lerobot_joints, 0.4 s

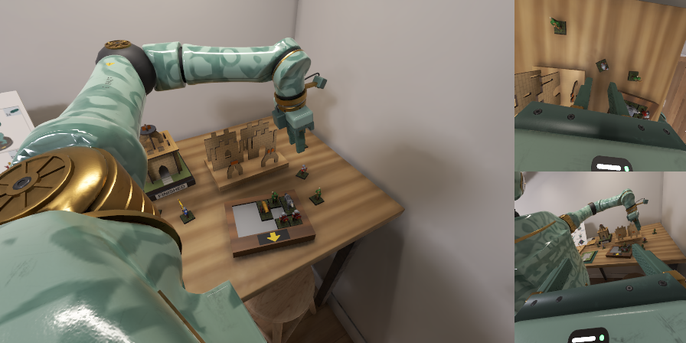R joints 34 44 -6 126 -73 86 -62, 352 -135 1145, -18 98 -7, 98 17 -11, 110. L joints 108 74 -100 104 -118 89 -12, 502 408 970, 23 -6 -97, -26 -97 -1, 30. Torso joints 290. Base. Head 55 43. Camera 133 68 1331, 42 59 -68, 81 -58 0
{"right_j1.pos": 34.1, "right_j2.pos": 44.3, "right_j3.pos": -5.7, "right_j4.pos": 125.7, "right_j5.pos": -73.1, "right_j6.pos": 85.8, "right_j7.pos": -61.9, "right_grip.pos": 100, "left_j1.pos": 108.4, "left_j2.pos": 74.3, "left_j3.pos": -100.2, "left_j4.pos": 103.8, "left_j5.pos": -118.0, "left_j6.pos": 89.3, "left_j7.pos": -11.7, "left_grip.pos": 27, "t1.pos": 290.1, "forward.pos": 0.0, "left.pos": 0.0, "turn_left.pos": 0.0, "pan.pos": 54.5, "tilt.pos": 43.1}

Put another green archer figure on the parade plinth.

{"right_j1.pos": 34.0, "right_j2.pos": 44.3, "right_j3.pos": -5.7, "right_j4.pos": 125.7, "right_j5.pos": -73.0, "right_j6.pos": 85.8, "right_j7.pos": -62.0, "right_grip.pos": 100, "left_j1.pos": 102.1, "left_j2.pos": 64.1, "left_j3.pos": -98.1, "left_j4.pos": 74.3, "left_j5.pos": -110.4, "left_j6.pos": 81.1, "left_j7.pos": -24.8, "left_grip.pos": 27, "t1.pos": 290.0, "forward.pos": 0.0, "left.pos": 0.0, "turn_left.pos": 0.0, "pan.pos": 54.5, "tilt.pos": 43.1}
